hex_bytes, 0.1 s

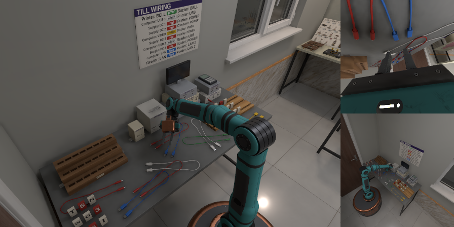R -16 930 847, -19 75 -63, 96 1 -28, 33. Camera 1807, 0 64 77, 100 0 0

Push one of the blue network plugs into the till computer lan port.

8327FC8637EB7FE7ECB44
